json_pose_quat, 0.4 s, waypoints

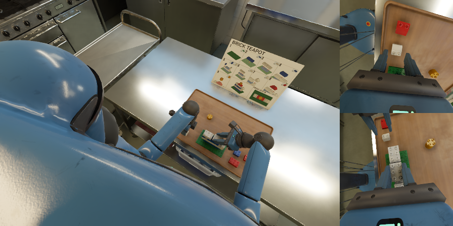R 453 -10 947, -2 62 -78, 100 2 0, 31. L 417 159 908, 0 0 -100, 100 4 0, 46. Base. Camera 85 38 1696, 41 28 -87, 57 -82 0
{"right": {"position": [0.453, -0.010, 0.947], "rotation": [0.237, -0.661, -0.674, -0.230], "gripper": 0.031}, "left": {"position": [0.417, 0.159, 0.908], "rotation": [0.001, -0.692, -0.722, 0.002], "gripper": 0.046}, "base": [0.000, 0.000, 0.000]}

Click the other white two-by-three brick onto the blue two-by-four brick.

{"right": {"position": [0.453, -0.006, 0.940], "gripper": 0.000}}
